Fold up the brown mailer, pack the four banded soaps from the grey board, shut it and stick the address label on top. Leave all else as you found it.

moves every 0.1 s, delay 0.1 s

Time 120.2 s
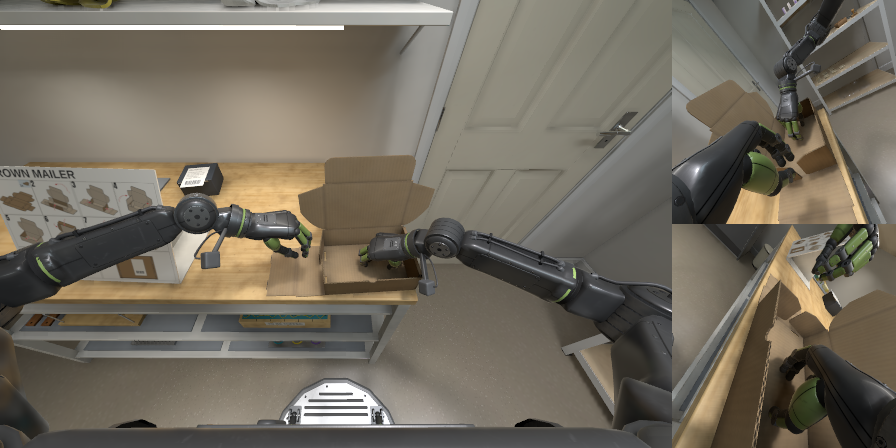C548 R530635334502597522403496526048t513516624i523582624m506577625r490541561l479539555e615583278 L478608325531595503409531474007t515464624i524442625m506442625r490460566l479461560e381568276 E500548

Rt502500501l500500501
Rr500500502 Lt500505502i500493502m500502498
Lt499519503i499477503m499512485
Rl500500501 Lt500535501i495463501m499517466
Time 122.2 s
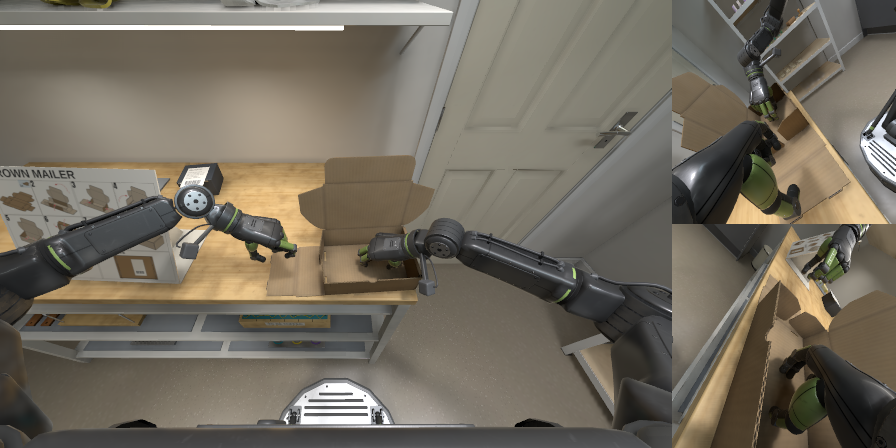C548 R530635334502597523403496526050t513516623i523581625m506580625r490540564l479540558e615583278 L462620327513599500401513502033t516487612i516422608m506457574r490460566l479461560e382569278 E500548

L490536500500504504500t499499501i500502499r500500499
L493537500t500495500i501506499m500500498r500500498l500500498
L495530500t500498499i500501500m500499500r500500499l501500500
L498516501500500501500t500496498i500503500m500500498r500500499l501500499
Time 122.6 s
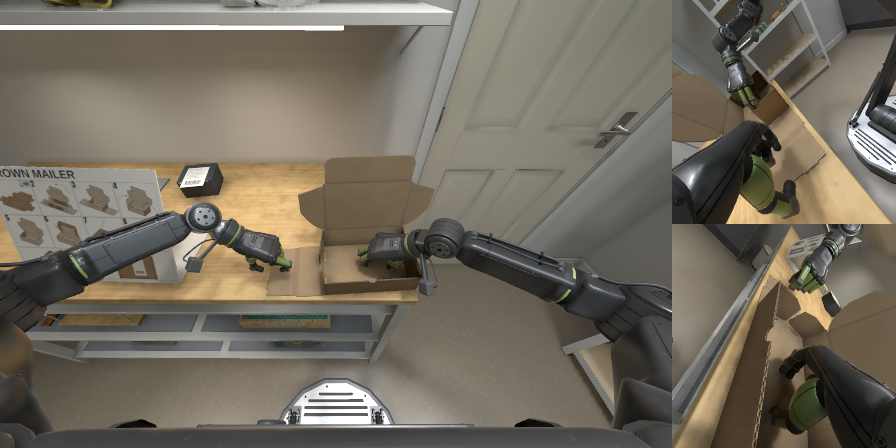C548 R530635334502597523403496526050t513516623i523581625m506580625r490540565l478540558e615583278 L457635327508600499401509507027t515483609i517426607m506457573r490460565l478461559e383573277 E500548

Lt500501498i499497500m500500501r500500501l500500501
Li500497500
Ll500500501
hold
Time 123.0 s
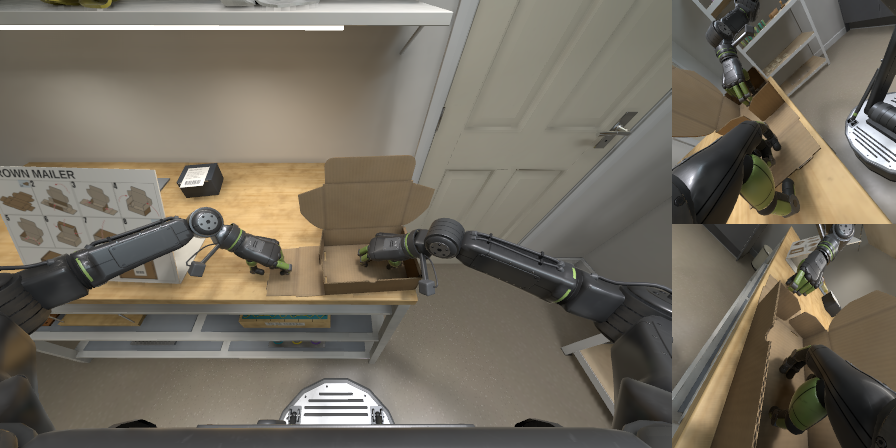C548 R530635334502597523403496526050t513516623i523581625m506580625r490540565l478540558e615583278 L457637327508600500401508507028t516483607i516423607m506456574r490460566l479461559e384575277 E500548

hold
L502500503
L502500504
hold
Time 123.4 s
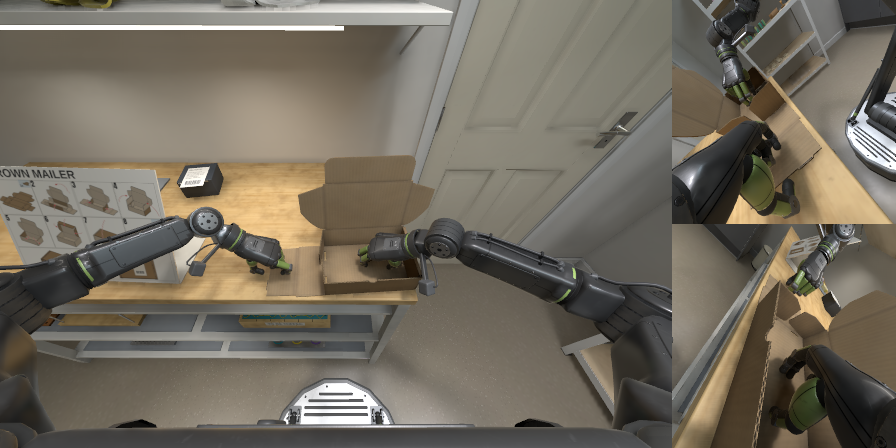C548 R530635334502597523403496526050t513516623i523581625m506580625r490540565l478540558e615583278 L457637327508600500401508507029t516483607i516423607m506456574r490460566l479461560e384575277 E500548

hold
hold
L501502502
L502506503
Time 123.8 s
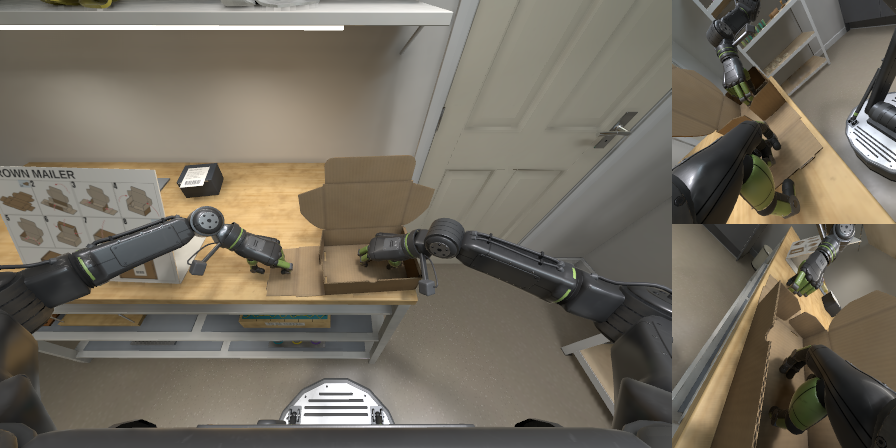C548 R530635334502597523403496526050t513516623i523581625m506580625r490540565l478540558e615583278 L457637327508600500401508507029t516483607i516423607m506456574r490460566l479461560e384575278 E500548

L502508503500501500500
L501506502
L501503502
L502502501
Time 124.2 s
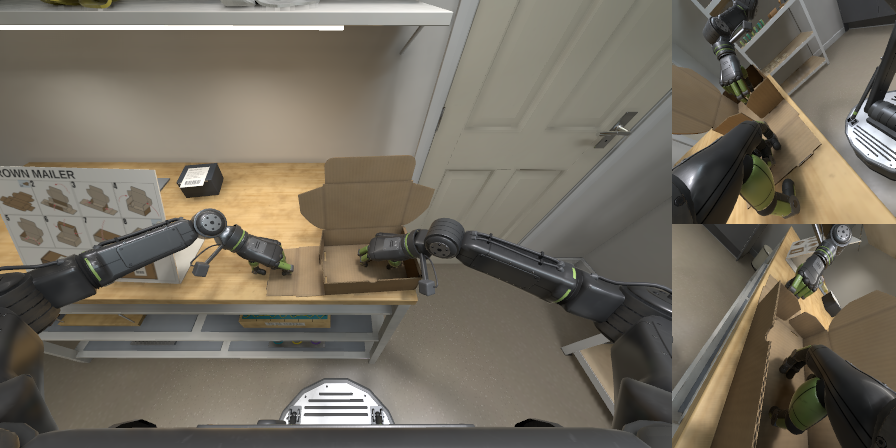C548 R530635334502597523403496526050t513516623i523581625m506580625r490540565l479540558e615583278 L457640328508600500401508508029t516483607i516423607m506456574r490460566l479461560e385576278 E500548

L501502501
hold
Lt501501500
hold
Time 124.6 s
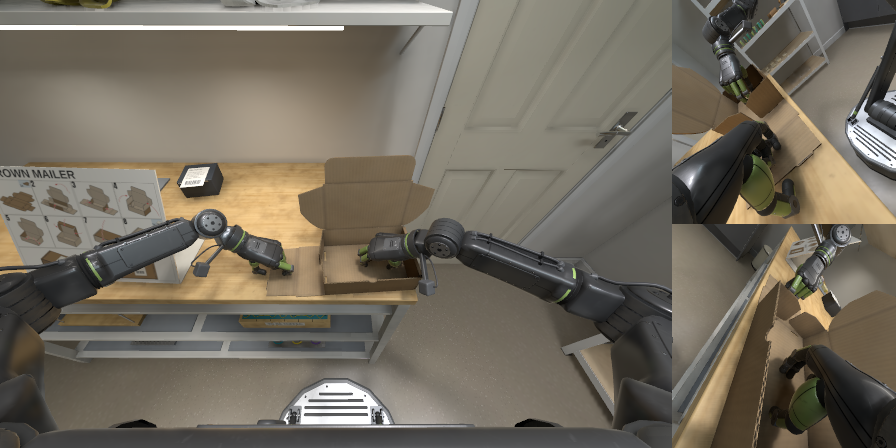C548 R530635335502597523403496526050t513516623i523581625m506580625r490540565l478540558e615583278 L457640328508600500401508508029t515483606i516423607m506456574r490460566l479461560e385577278 E500548

hold
L501500501
L502500501
L503500501499499500500
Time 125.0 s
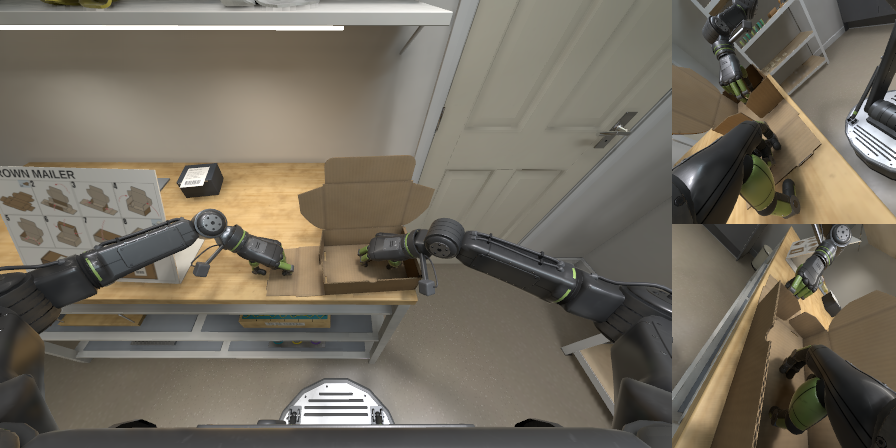C548 R529635334502597523403496526050t513516623i523581625m506580625r490540565l478540558e615583278 L457640328508600500401508508029t516483607i516423607m506456574r490460566l479461560e385577278 E500548

L504500502
L505500502
L506500502
L507500502
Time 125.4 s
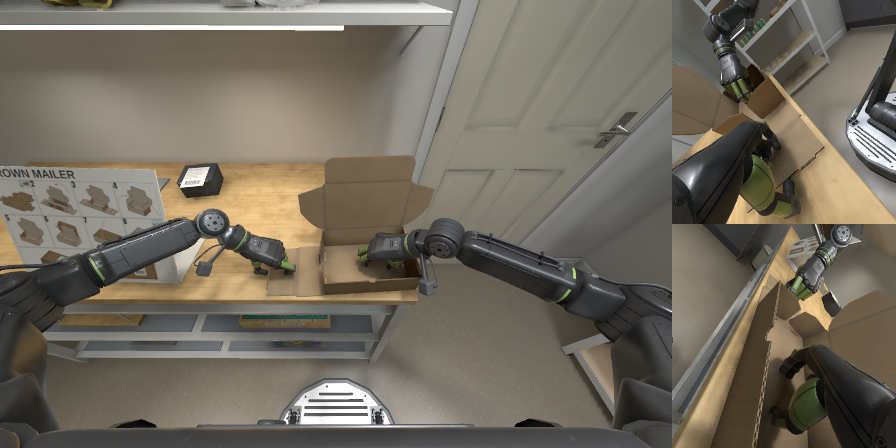C548 R530635334502597523403496526050t513516623i523581625m506580625r490540565l479540558e615583278 L459640328508600499401508507029t516484607i516423607m506456574r490460566l479461560e386577279 E500548

L507500502
L507500502
L501500501
Lt499499500
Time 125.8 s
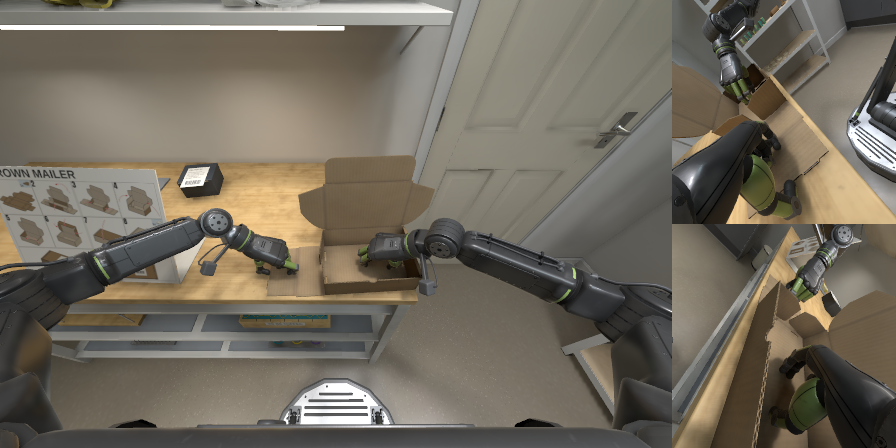C548 R530635335502597523403496526050t513516623i523581625m506580625r490540565l478540558e615583278 L461640329507600499401507507031t517485607i516423607m506456574r490460566l479461560e387577280 E500548

Lt499499500
hold
hold
hold
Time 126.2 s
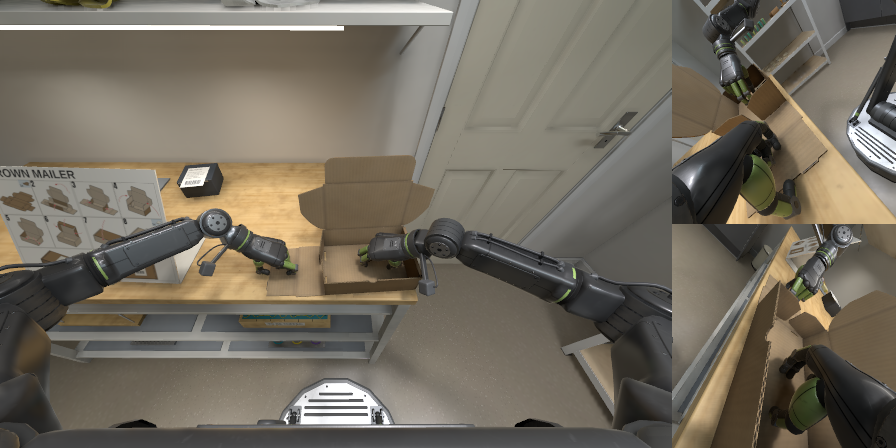C548 R530635334502597523403496526050t513516623i523581625m506580625r490540565l478540558e615583278 L460640328508600499401508507030t517484607i516423607m506456574r490460566l479461560e386577280 E500548

L503501502t499499499
L505501502500499500500
L505499502
L504495501500499499500t498498499
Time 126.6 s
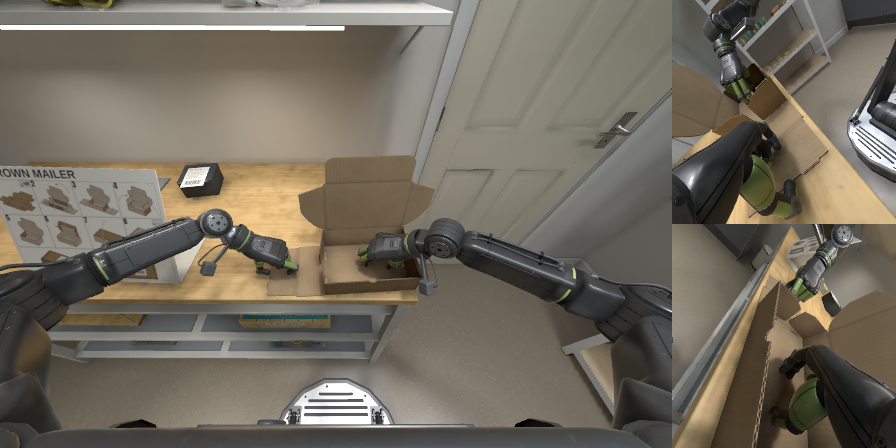C548 R530635335502597523403496526050t513516623i523581625m506580625r490540565l478540558e615583278 L461640329508600499400508506030t517485607i516423607m506456574r490460566l479461560e387577280 E500548

L504490501500499497500
L504487502500499494500
L504484502499498490500t498497499
L505483502499497486500
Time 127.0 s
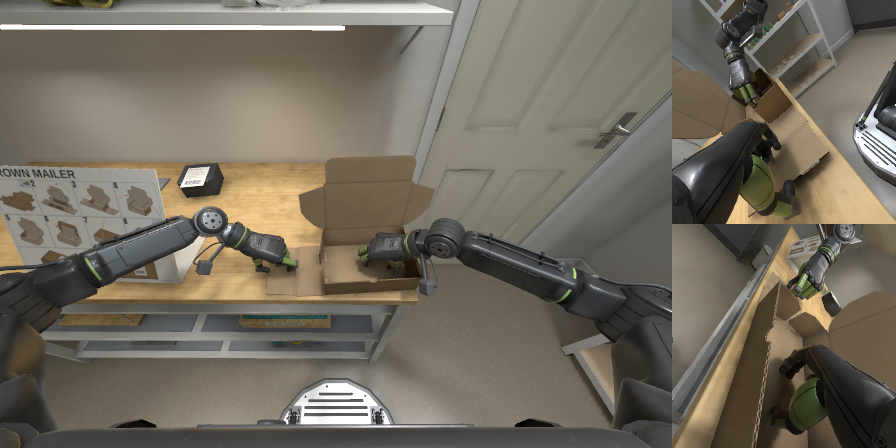C548 R530635335502597523403496526050t513516623i523581625m506580625r490540565l479540558e616583278 L461636329514599500401514505030t516485607i516423607m506456574r490460566l479461560e385577278 E500548

L506483503499496483500
L507483503500495481500
L507485503500495481500
L508487503500496481500
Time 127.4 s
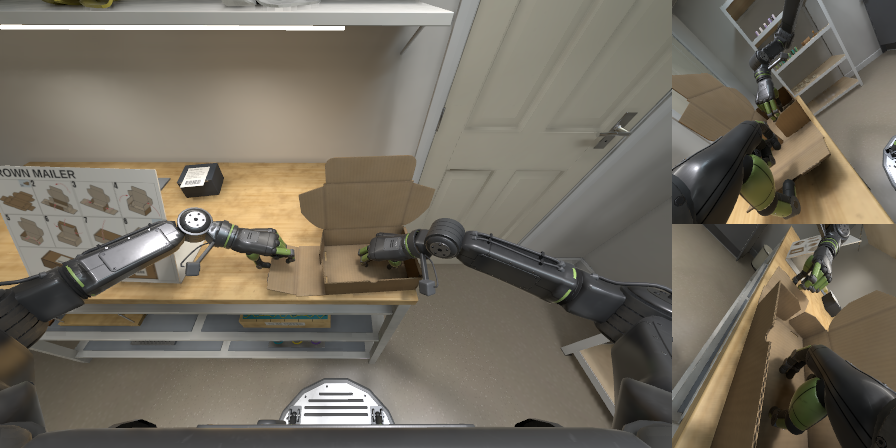C548 R530635335502597523403496526050t513516623i523581625m506580625r490540565l478540558e616583278 L463628329538593501407538498030t516484607i516423607m506456574r490460566l479461560e383579273 E500548

R507520499 L509489503501496481500t499497499
L510493503501496482500e502514490
L512503504500497488500e505513496
L515509504500498495500t499500499e507511502
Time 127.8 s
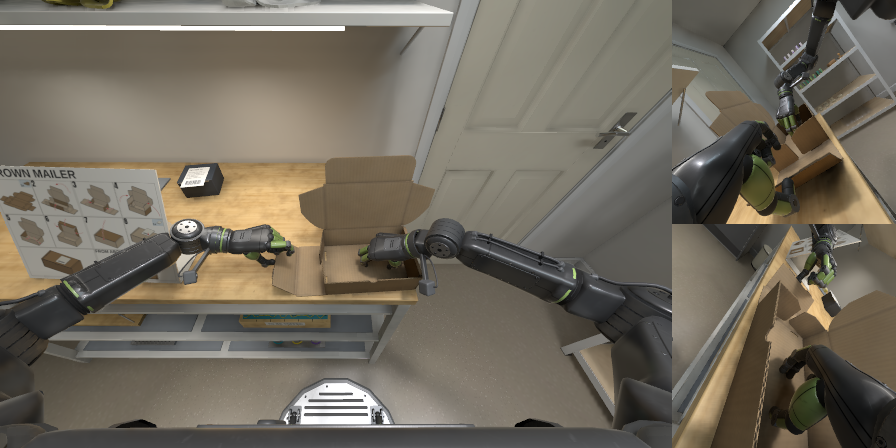C548 R530635335502597523403496526050t513516623i523581625m506580625r490540565l479540558e616584278 L467624330560580505420560494027t515481606i516423607m506456574r490460566l479461560e382584268 E500548

L515499504e504504504
L515485503t500501500e501496506
L518475503500500501500
L522472503499500502500t500502500
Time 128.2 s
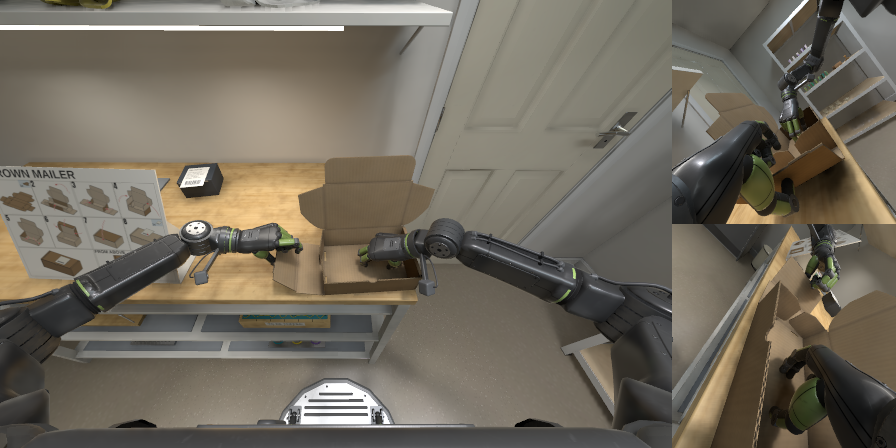C548 R530635335502597523403496526050t513516623i523581625m506580625r490540565l479540558e615584278 L473621331561579506422562493028t515482606i516423607m506456574r490460566l479461560e384586269 E500548

L526473504499500503500
L530475505500500504500
L534478505500500504500t501501500
L536481504e513489525
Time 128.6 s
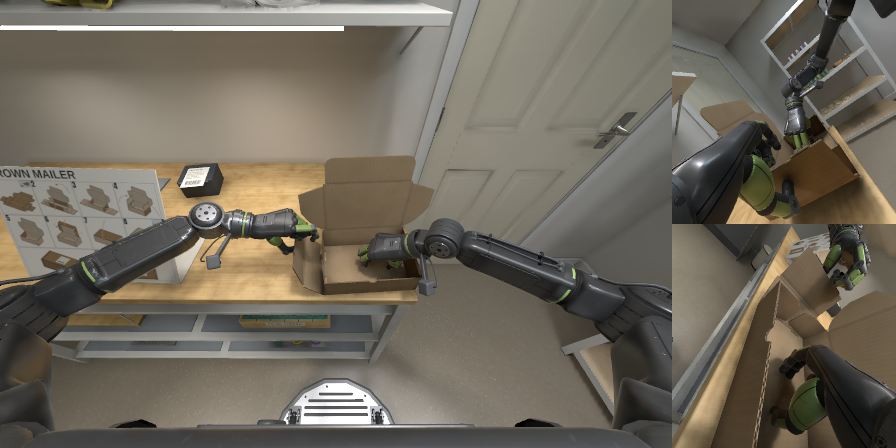C548 R530635335502597523403496526050t513516623i523581625m506580625r490540565l479540558e615584278 L484610332557582506419558493029t515483607i516423607m506456574r490460566l479461560e386581276 E500548

L538485504
L535490505500500499500
L510497503
L482504500
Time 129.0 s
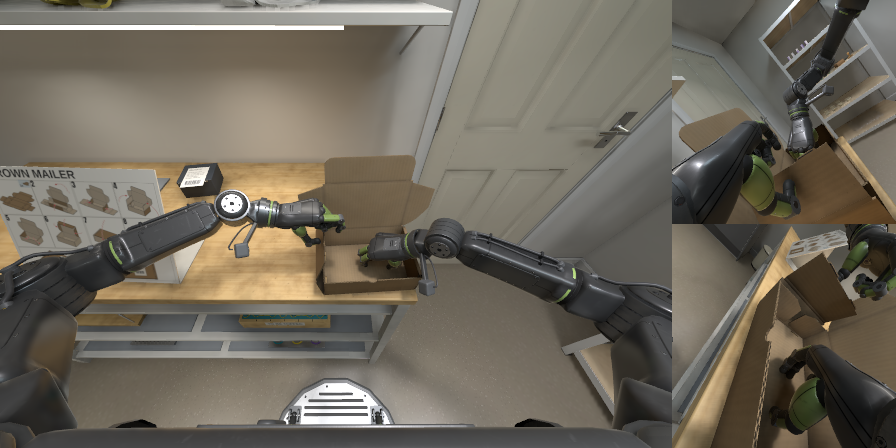C548 R529635334502597523403496526050t513516623i523581625m506580625r490540565l478540558e615583278 L498604333557582505418557493030t516484607i516423607m506456574r490460566l479461560e392578286 E500548

L467507498
L465508498
L466512497499497501500e482496477
L465515497499494503500t500499499e480492475
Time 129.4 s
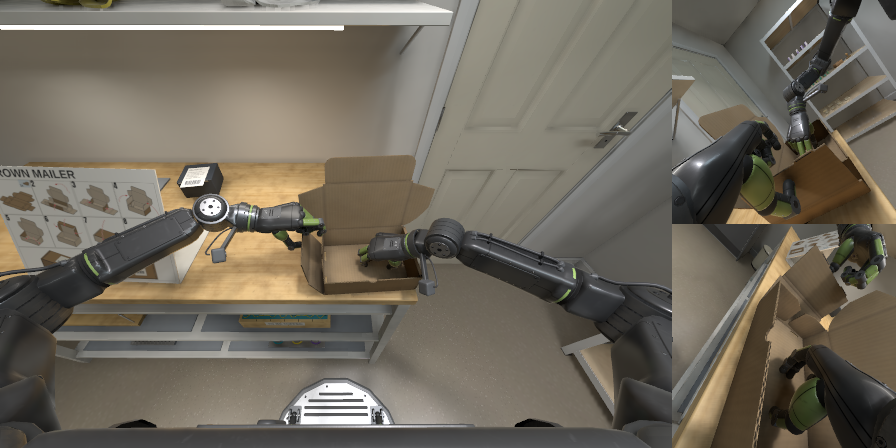C548 R530635335502597523403496526050t513516623i523581625m506580625r490540565l478540558e615583278 L484607332557582506418557492030t516484607i516423607m506456574r490460566l479461560e387580279 E500548

L464514495499493504500e480491473
L466510496500494503500t499500500e483492474
L479506498500496502500t500501500e490493484
L493502501
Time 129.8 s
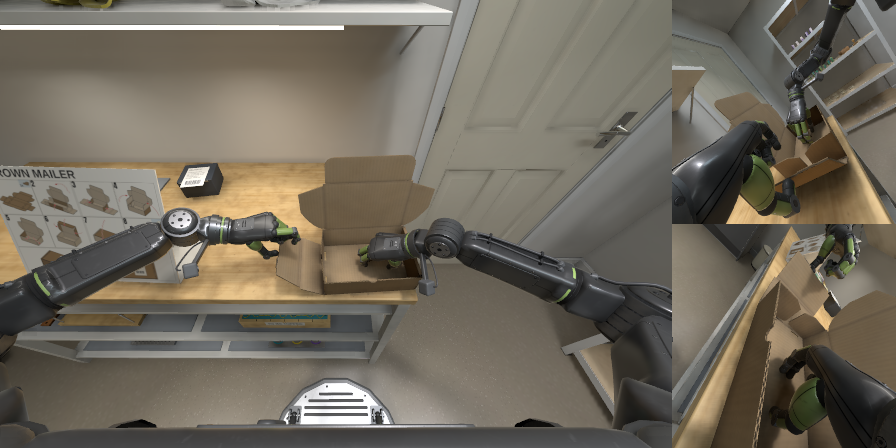C548 R530635335502597523403496526050t513516623i523581625m506580625r490540565l479540558e615584278 L469612330553584511417554484029t516483607i516423607m506456574r490460566l479461560e379576268 E500548

L501501502
hold
hold
hold
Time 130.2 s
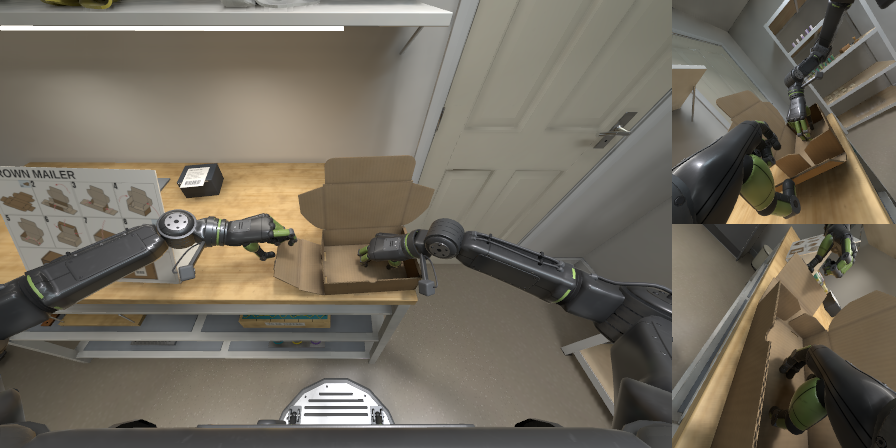C548 R529635335502597523403496526050t513516623i523581625m506580625r490540565l478540558e615584278 L469613329552585511417553483029t516483607i516423607m506456574r490460566l479461560e378575266 E500548

Lt500501501i500499502m500500501
Lt501504508i500493510m500499511
Lt502513515i502483517m499486535
Lt498522515i506477514m499463546
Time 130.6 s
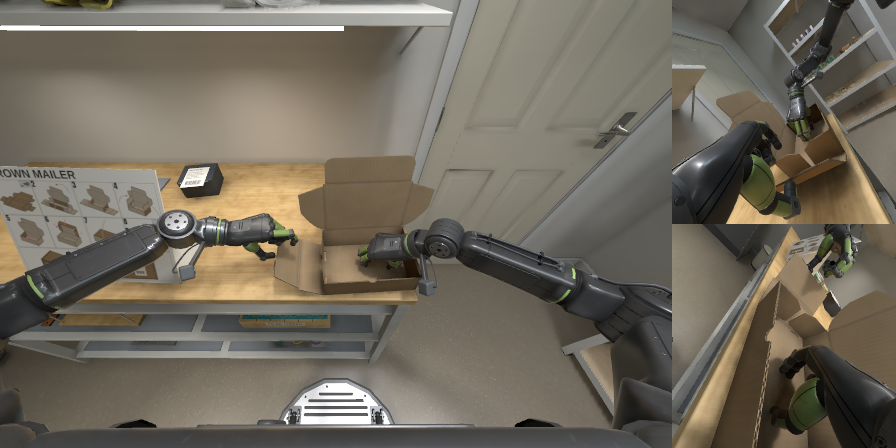C548 R530635335502597523403496526050t513516623i523581625m506580625r490540565l479540558e615584278 L469613329552585511417553483035t517486612i516417615m506457582r490460566l479461560e378575266 E500548

Lt498522508i505481505m501443536
Lt499514502i505492500m501452516
Lt500506499i503498499m501473502
Lt500503499m500490499
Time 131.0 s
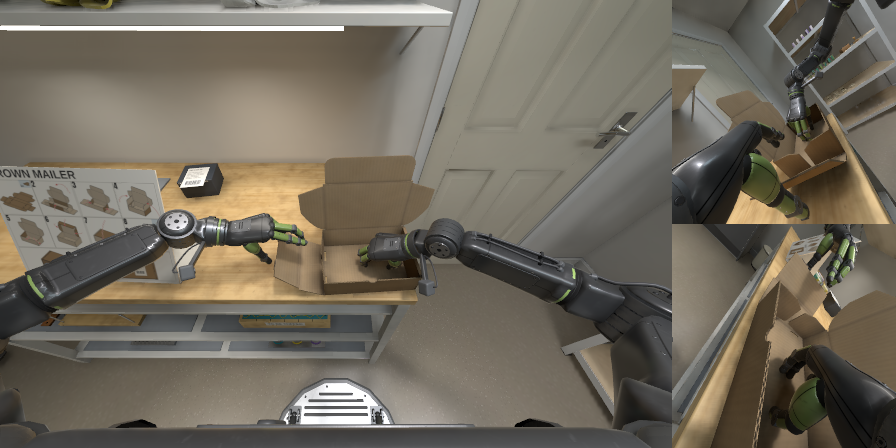C548 R530635335502597523403496526050t513516623i523581625m506580625r490540565l479540558e615584278 L469613329552585511417553483096t516510624i522397625m506399626r490460566l479461560e378575266 E500548

hold
hold
hold
L491494495499497503500t500485502i500507500m500510500
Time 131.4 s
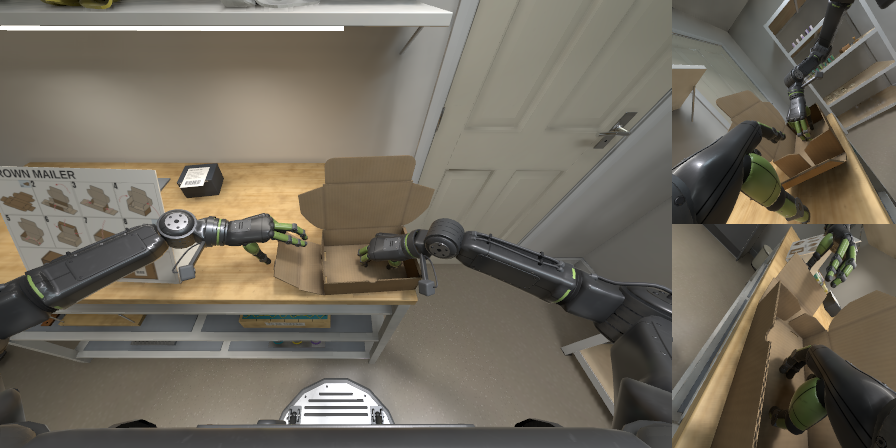C548 R530635335502597523403496526050t513516623i523581625m506580625r490540565l479540558e615584278 L469613329552585511417553483096t515512623i523398626m506394625r490460566l479461560e378575266 E500548

L481488488498494505500t500483502i500509500m500512500
L475488487499493505500t499485501i500509500m500512500
L475494489499495503500t499489500i500508499m500512500
L475501493499497501500t500490500i500510500m500512500
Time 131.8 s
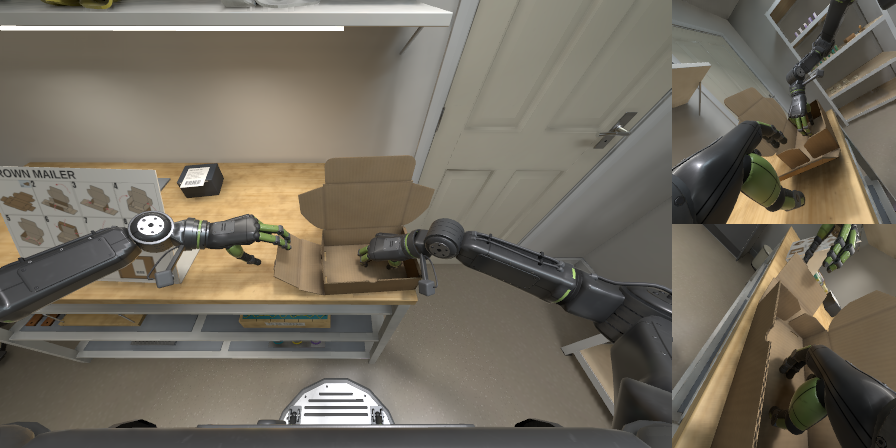C548 R530635335502597523403496526050t513516623i523581625m506580625r490540565l478540558e615584278 L460609325546588514416548476073t515495625i523408626m506407625r490460566l479461560e373569259 E500548

L475508497500498499500t500494500i500510500m500511500
L477514499501499497500t500496500i500504500m500505500
L481518500501500496500t500501500i500499500m501500500
L488521502501500495500t500493499i500503499m500503499r500500499l500500499
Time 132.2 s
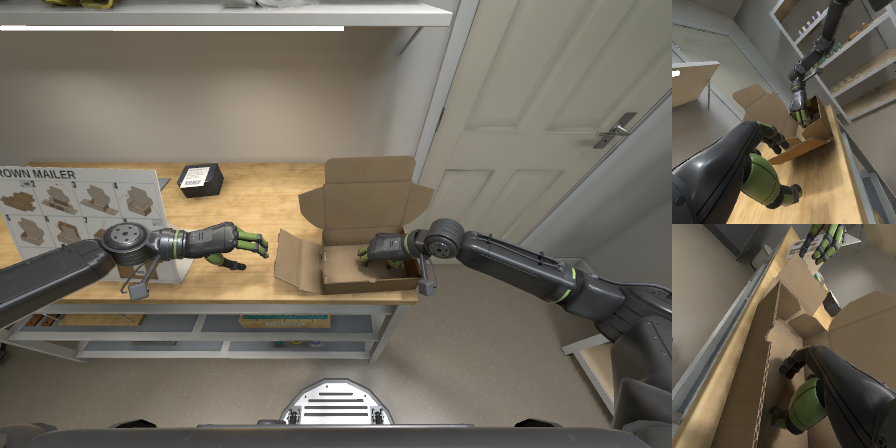C548 R530635335502597523403496526050t513516623i523581625m506580625r490540565l478540558e615584278 L450612322548586516418551474055t515488625i523418626m506418625r490460566l479461560e370565251 E500548

L495523502501500495500t500499500i500503500m500502500r499500500l501500500
L500525502501500496500t500492499i500505499m500506499r500500499l500500499
L504524503501500496500t500502500i501500500m500500501r500500501l500500501
L510515504501500495500i500499500m500499500
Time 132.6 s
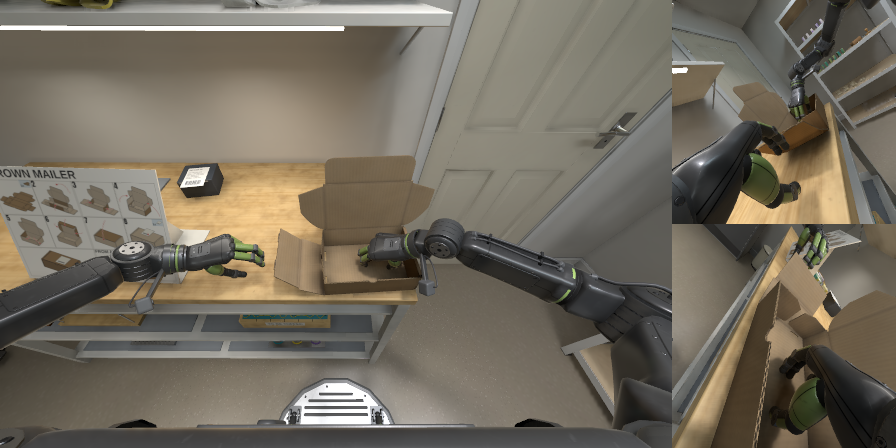C548 R530635335502597523403496526050t513516623i523581625m506580625r490540565l478540558e615584278 L447622322554582517422557476046t515483624i523421625m506422625r490460565l479461559e371569250 E500548

L516505504501500495500e506519501
L519500503502500495500t500502500m500499500e507522499
L520498503502500494500e508522500
L527491505502500492500e510525500
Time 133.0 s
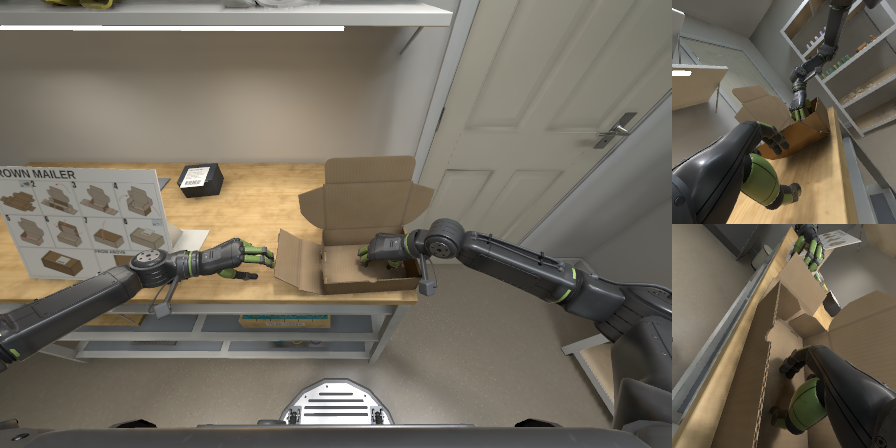C548 R530635335502597523403496526050t513516623i523581625m506580625r490540565l479540558e615583278 L454624323561577519426564477051t515486624i523420625m506420625r490460567l479461560e373578250 E500548

L534484506503500490500e514530501
L534484506502502492500e517531504
L531486506501504495500e518527509
L528488507501505496500m500499500e517522513
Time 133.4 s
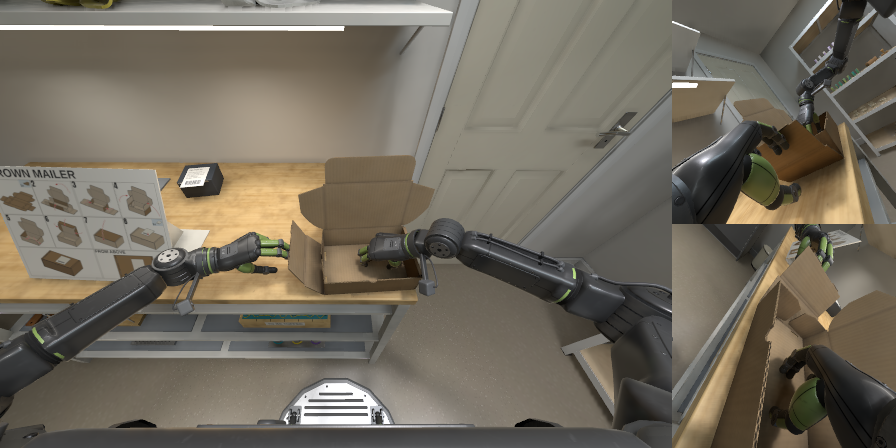C548 R530635335502597523403496526050t513516623i523581625m506580625r490540565l479540558e615584278 L467618325570568520434573481052t515486624i523420625m506420625r490460567l479461560e379590251 E500548

L529489507501507497500e517517518
L536493509500509497500e521515527
L542497510500512498500
L541503510500513501500
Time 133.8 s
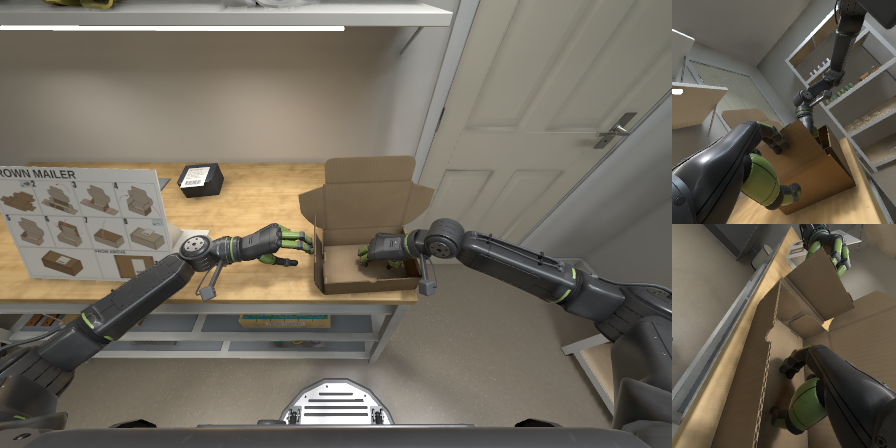C548 R530635335502597523403496526050t513516623i523581625m506580625r490540565l479540558e615584278 L481614327575564512436576490052t515486624i523420625m506419625r490460567l479461560e387598259 E500548

L535507509500512504500i501499500
L525510505499509509500
L517511501499505514500
L510509500500502515500
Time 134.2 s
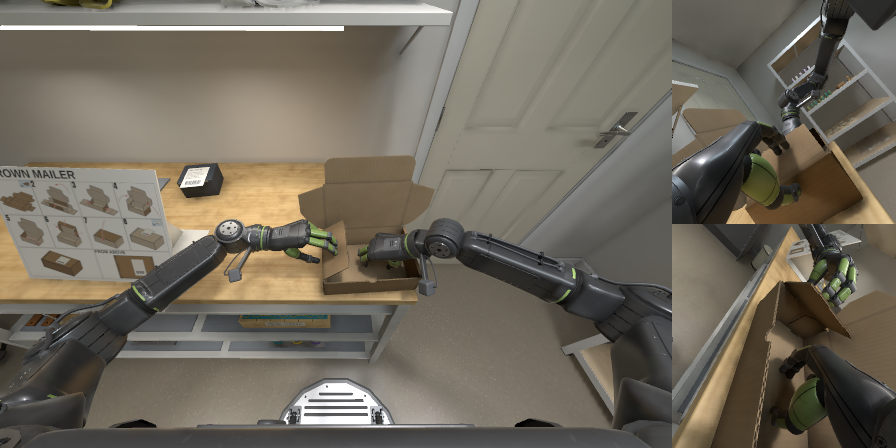C548 R529635334502597523403496526050t513516623i523581625m506580625r490540565l479540558e615584278 L494617329570571500429570500051t515486624i524420625m506421625r490460567l479461560e397600273 E500548

L507505500500501514500
L505503501500500514500
L506503501500500514500m501499501e498480516
L506503501500500514500
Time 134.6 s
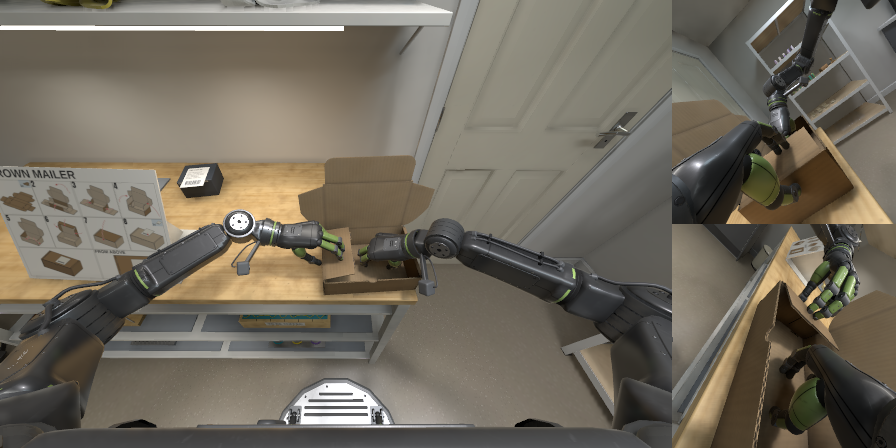C548 R529635335502597523403496526050t513516623i523581625m506580625r490540565l478540558e615584278 L495620329554584500416554501052t515486624i524420625m506420625r490460567l479461560e397594280 E500548

L506503502500500513500
L506504502500500513500
L505504501500500514500
L505504501500501514500
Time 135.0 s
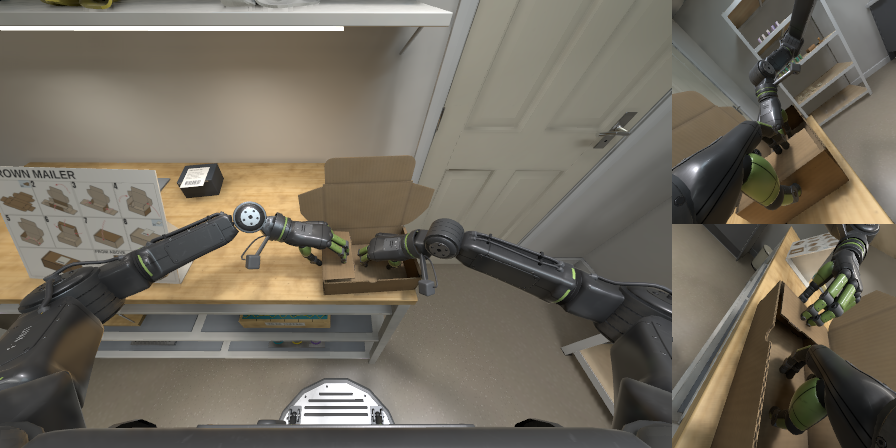C548 R529635335502597523403496526050t513516623i523581625m506580625r490540565l478540558e615584278 L497622329536593500407536501053t515487624i524420625m507419625r490460567l479461560e398586287 E500548

L505505501500501513500
L505505501500500513500m499500500
L504505501500499513500
L503503502500500508500m499501500
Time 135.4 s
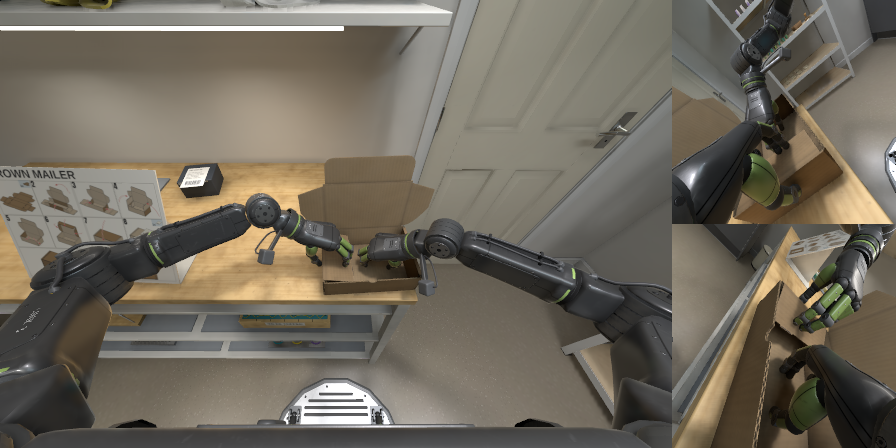C548 R529635335502597523403496526050t513516623i523581625m506580625r490540565l479540558e615584278 L497624329517599500401517501053t515487624i524420625m506419625r490460567l479461560e401581293 E500548

hold
hold
L501505502500500507500
L502509502500500514500t500495500i499503500m500503500r500500499l500500499
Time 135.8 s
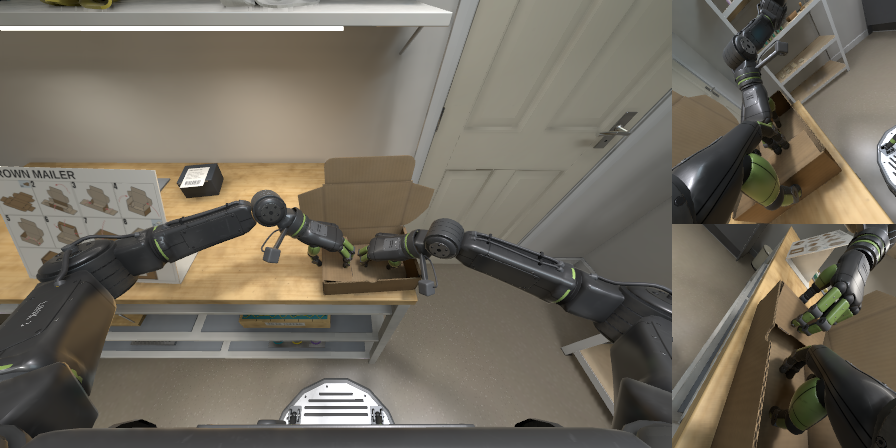C548 R529635335502597523403496526050t513516623i523581625m506580625r490540565l479540558e615584278 L497624329511599500401511501054t515487624i524419625m506419625r490460567l479461560e403579296 E500548

L502510503500500517500t501492499i499504500m500504499r500500497l500500497
L501511503500500517500l501500497e520486517
L501512503500500517500t500493500i500504500m500503500r500500497
L501513502500500517500t500493500i500504500m500503500r500500497l501499498
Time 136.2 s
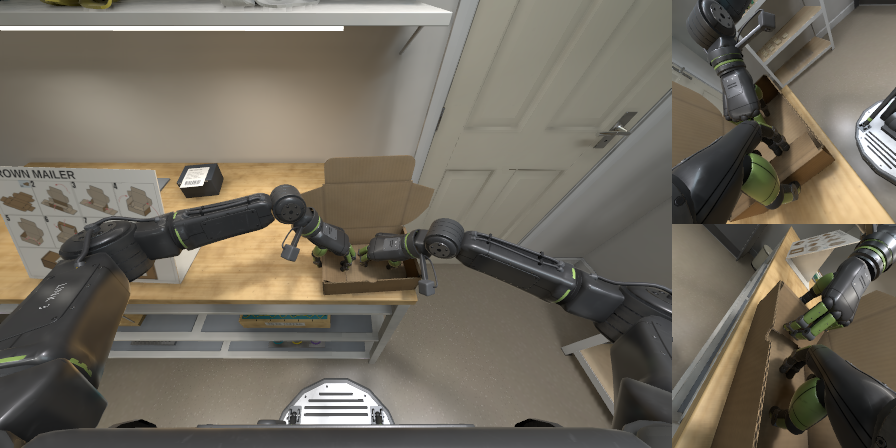C548 R529635335502597523403496526050t513516623i523581625m506580625r490540565l478540558e615583278 L497628329487599500401487501046t516483624i523423625m506422624r490460564l479461557e410575302 E500548

L501514501500500517500t499493500i500504500m500503500r500500497l500500498
L501513501500500516500t500492499i500504500m500504500r500500497l500500498
L501508501500500510500t500494499i500502500m500502500r500500497l500500498
Lt499496500i500499500r500499498l500499498
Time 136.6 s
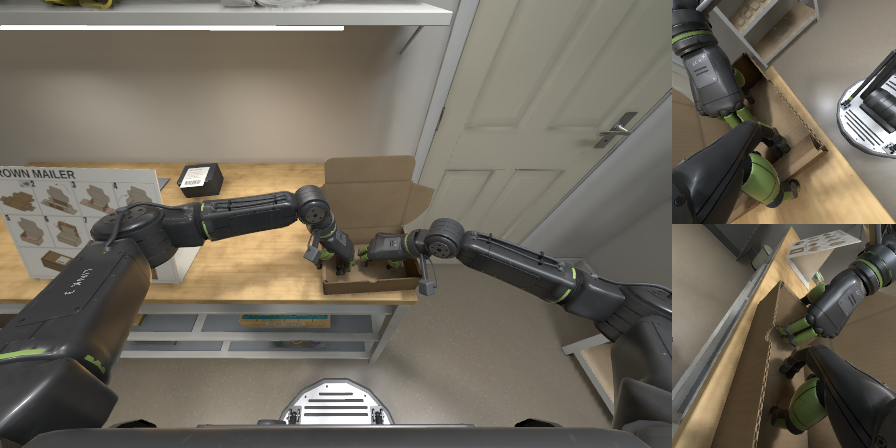C548 R529635335502597523403496526050t513516623i523581625m506580625r490540565l479540558e615584278 L495632330464593501407464501040t515482624i524427625m506427625r490460560l479461555e420571307 E500548

Lt499497500m500499500l500499499
Lt499498500m500498500r500499501l500500501
Lt500494500i500501500m500499500r500500502l500500502
L502503501t501482497i499507499m500506499
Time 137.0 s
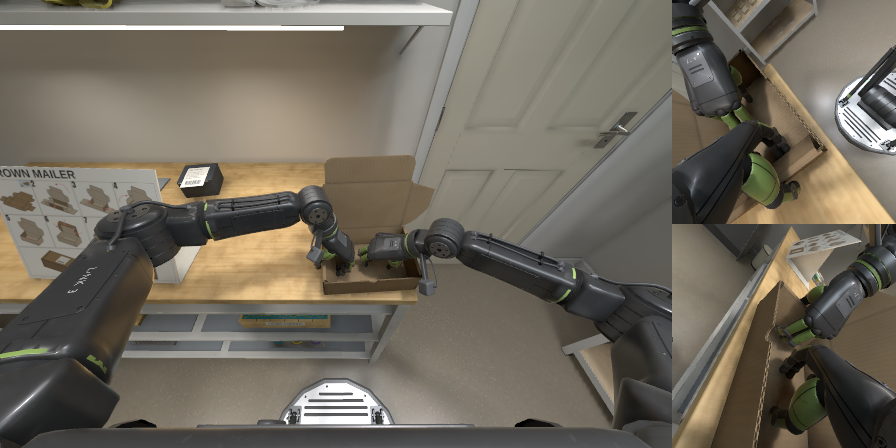C548 R529635335502597523403496526050t513516623i523581625m506580625r490540565l478540558e615583278 L495632329463593501407463501043t515483624i524425625m506426625r490459560l478460554e421571308 E500548

L501503501t501480497
L500503500i499507499m500506499l501500500
L501503500t500486497i500506499m500505498r500499499l501500499
L501503500499500501500t500487497m500506498
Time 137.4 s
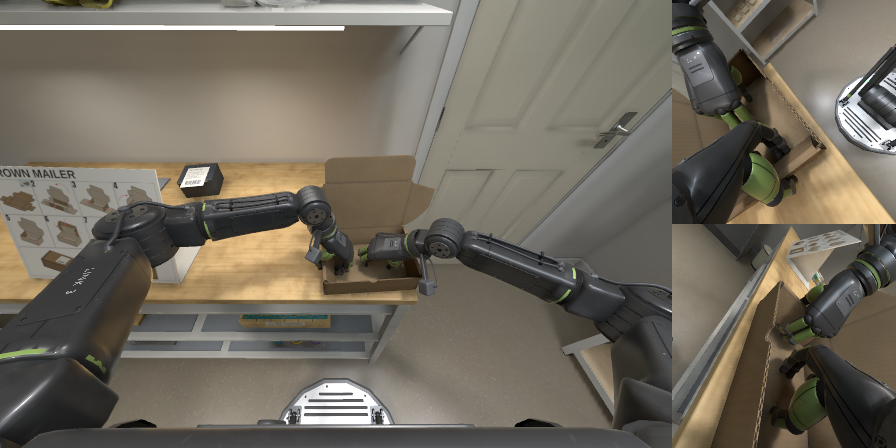C548 R530635335502597523403496526050t513516623i523581625m506580625r490540565l478540558e615583278 L495632329464593501407464501032t515475623i523429625m506429624r490459561l479460555e421571308 E500548

L500503500t501486497i500507499m500507498l500500499
Lt501485497
L499503500i499508498m500508497r499500499
L498503500t501484496i499509498m500509497
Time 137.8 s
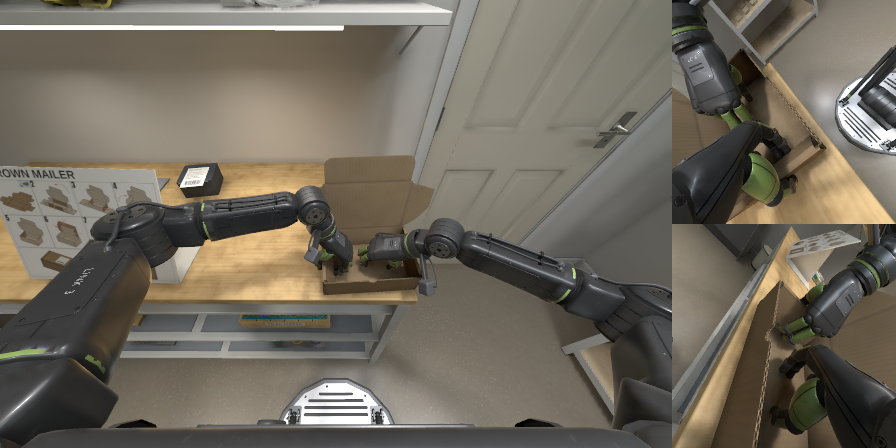C548 R529635335502597523403496526050t513516623i523582625m506580625r490540565l479540558e615583278 L494632329464593501407464500031t515474623i523429625m506429624r490458560l479460554e420571307 E500548

L498503500t501480495i499513497m500513496l500500499
hold
Lt501479494i499514497m500513496r500499499l500499499
Lt502478493i499513497m499512496
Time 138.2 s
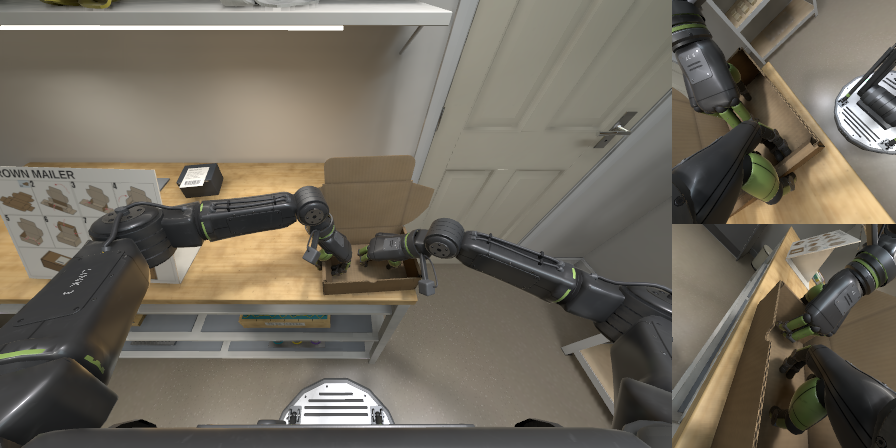C548 R529635334502597523403496526050t513516623i523582625m506580625r490540565l478540558e615583278 L493633329463593500407463501022t515470622i523434624m506434623r490459559l478460553e420571307 E500548

Lt502477493i499512497m499511497
Lt503476492i499511497m500510497r500500499
Lt503474490i499511496m500509497l501500499
Lt503473489i498511496m500509496
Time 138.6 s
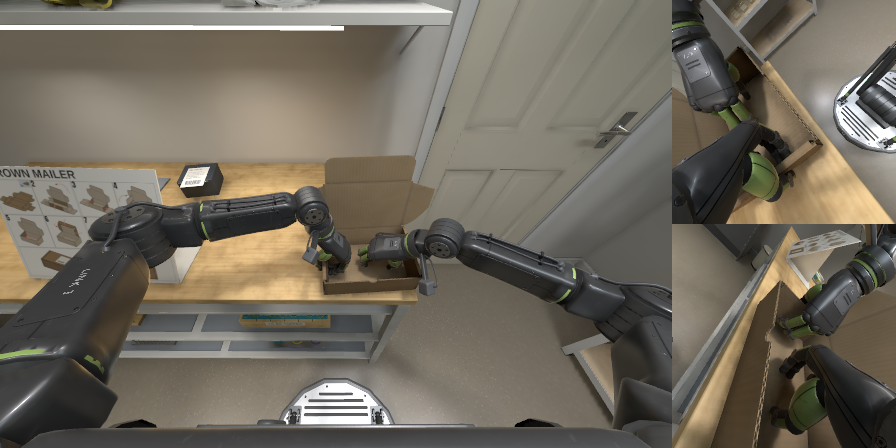C548 R530635335502597523403496526050t513516623i523581625m506580625r490540565l479540558e615583278 L493633329463593500407463500011t515467622i523440623m506441622r490458558l478459553e420571307 E500548

Lt503472489i498511497m499509497
Lt503471488m500509497r500499499
Lt504470487i499510497m500509497
Lt504469486i499511496m500510496
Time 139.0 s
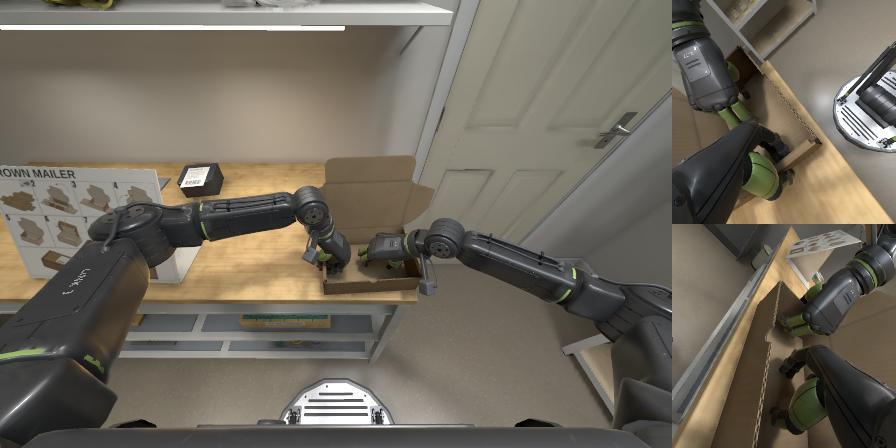C548 R530635335502597523403496526050t513516623i523581625m506580625r490540565l478540558e615583278 L493633329462593500407462500006t515465623i522444623m506444622r490457557l479459552e420571307 E500548

Lt503468485m499510495r500500499l500499499
hold
Lt503467484
hold
